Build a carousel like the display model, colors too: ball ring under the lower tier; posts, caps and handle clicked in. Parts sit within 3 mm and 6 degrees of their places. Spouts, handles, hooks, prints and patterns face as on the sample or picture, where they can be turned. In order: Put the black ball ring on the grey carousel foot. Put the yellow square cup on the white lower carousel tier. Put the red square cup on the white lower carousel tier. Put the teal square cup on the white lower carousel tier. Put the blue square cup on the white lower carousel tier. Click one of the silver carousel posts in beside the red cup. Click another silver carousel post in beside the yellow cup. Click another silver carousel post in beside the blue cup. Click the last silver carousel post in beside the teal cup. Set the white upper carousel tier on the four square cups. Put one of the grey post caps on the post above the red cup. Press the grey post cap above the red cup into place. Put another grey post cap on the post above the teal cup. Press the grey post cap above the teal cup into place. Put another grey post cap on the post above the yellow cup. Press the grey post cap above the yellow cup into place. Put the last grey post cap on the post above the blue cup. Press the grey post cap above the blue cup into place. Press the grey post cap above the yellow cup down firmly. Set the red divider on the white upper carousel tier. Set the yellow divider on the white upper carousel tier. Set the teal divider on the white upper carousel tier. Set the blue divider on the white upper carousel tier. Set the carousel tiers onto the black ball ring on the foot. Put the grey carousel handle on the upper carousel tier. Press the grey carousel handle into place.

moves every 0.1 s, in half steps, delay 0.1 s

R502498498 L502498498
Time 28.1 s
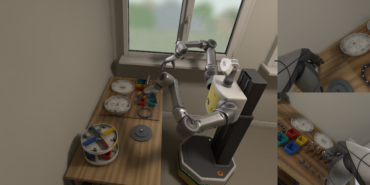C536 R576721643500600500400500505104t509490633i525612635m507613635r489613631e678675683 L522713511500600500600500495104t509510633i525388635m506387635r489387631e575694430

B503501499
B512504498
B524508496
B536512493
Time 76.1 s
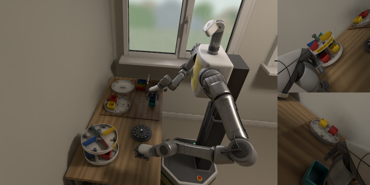C536 R537766582500600500401500511051t511505634i516596635m507547580r489544571e621721645 L510747418480598508590521463012t516469622i518428624m507453580r489457571e619671374

R502528502t501504500i500495500
R502518502t501504500i500495500
Ri500495500
Rt501503500i500495500
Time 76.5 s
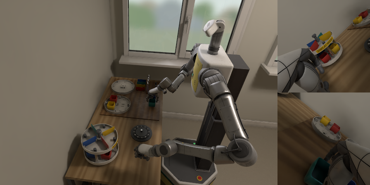C536 R537771582500600500401500511043t512510634i516590635m507547580r489544571e622721644 L510747418480598508590521463012t516469622i518428624m507453580r489457571e619671374

Rt501503500i500495500
Ri500495500
Rt500501500i500498500
Rt500507500i501493500m500500499r500500499
Rt500513499i501488498m500500496r500500497
R502484502t500514499i501486498
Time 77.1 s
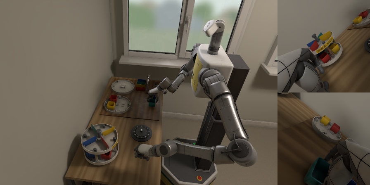C536 R537771582500600500401500511039t512511634i516585636m507547579r489544570e623721644 L510747418480598508590521463012t516469622i518428624m507453580r489457571e618671374

R502466502t501515499i501486498m500500497r500500497
R500440500t501515498i501486498m500500497r500500497e479490512
R496428498t501515498m500500497r500500497e467488512
R467444492t500515498m500500497r500500497
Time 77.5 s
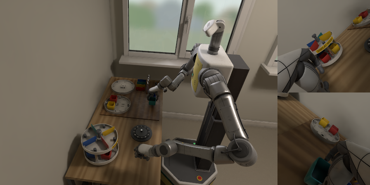C536 R537764582500600500401500511038t512512634i516585635m507547575r489544567e621720645 L510747418480598508590521463012t516469622i518428624m507453580r489457571e618671374

R434472484t500515499m500500497r500501497
R409492476t500515499m500500497r500501497
R400502473t500515499m500500497r500501497e407508464
R398504472t500515499m500500497r500501498e407502462
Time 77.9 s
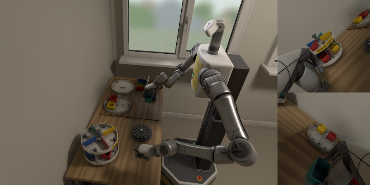C536 R521757578500600500401500511038t512512634i516585635m507548571r489545562e602722640 L510747418481598508590521463012t516469622i518428624m507453580r489457571e618671374

R398506474t500515499m500501498
R398506474t500515499r500502499
R398506474t500515499m500501499
R398506474t500515498e418486455
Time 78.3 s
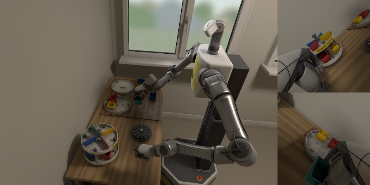C536 R499759572501600500401501511038t512512634i516585635m507548568r489546561e583721631 L510747418480598508590521463012t516469622i518428624m507453580r489457571e619671374

R396506474t500515498
R396506474t500515498
R402506475t500515499
R427516480t500515499
